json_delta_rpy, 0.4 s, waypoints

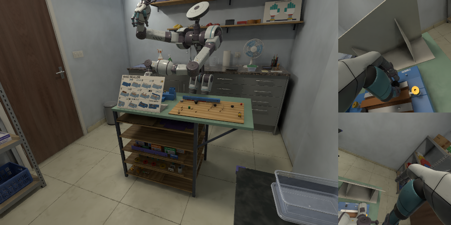R 650 -221 1494, 0 0 -100, 100 0 0, 119, tips 21 -14 152, 30 130 154, 6 130 155. L 698 -174 915, 0 1 -100, -82 -57 0, 17, tips 22 -41 153, 34 -77 155, 9 -78 154. Base. Camera 1834 1043 1395, -70 -58 -41, -63 78 -4

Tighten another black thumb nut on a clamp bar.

{"right": {"position": {"x": -0.4, "y": -0.1, "z": -0.1}, "rotation": {"roll": 0.0, "pitch": -0.1, "yaw": -0.1}, "thumb": {"thumb_x": 0.0, "thumb_y": 0.1, "thumb_z": 0.0}}, "left": {"position": {"x": 0.5, "y": 2.3, "z": -0.6}, "rotation": {"roll": 0.1, "pitch": 0.0, "yaw": -14.1}, "grip": 0.00, "thumb": {"thumb_x": 1.0, "thumb_y": -12.0, "thumb_z": -4.0}, "index": {"index_x": -1.9, "index_y": 9.1, "index_z": -2.8}, "middle": {"middle_x": 0.1, "middle_y": 7.8, "middle_z": -2.9}}, "base": {"forward": 0.1, "left": -0.1, "turn_left": 0.0}}
